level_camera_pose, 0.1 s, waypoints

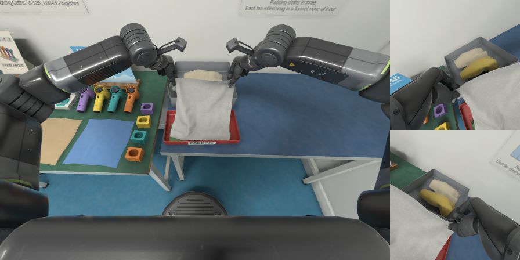R 146 366 468, -21 98 0, 0 0 100, 0, tips 16 36 126, 24 48 125, 7 49 127, -10 43 56, -22 42 51. L -86 364 469, 20 98 0, 0 0 -100, 0, tips 15 -44 125, 25 -48 125, 6 -49 125, -10 -43 56, -22 -42 51. Base. Head 0 55. Camera 1378, 0 84 54, 100 0 0
R537591367479598500500500600000t500500500i500500500m500500500r500500500l500500500 L478591367520598500500500400000t500500500i500500500m500500500r500500500l500500500 B500500500 E500500

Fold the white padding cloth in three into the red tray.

R536595369479598500500500600000t505543476i494483491m496480486r501499500l501499501 L479594370521598500500500400000t505461477i492518491m498517489l501501501 B500501500 E500499
